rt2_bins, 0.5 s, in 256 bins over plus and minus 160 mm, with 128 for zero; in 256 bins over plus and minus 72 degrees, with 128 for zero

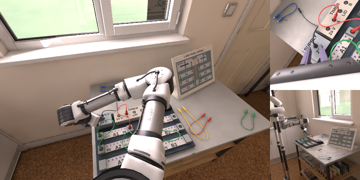R 666 57 88, 41 -40 -82, -70 -72 -1, 26. Base. Camera 249 -23 657, 70 -20 -69, -28 -96 0

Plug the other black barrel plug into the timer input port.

0 136 131 175 131 132 163 196 128 128 128
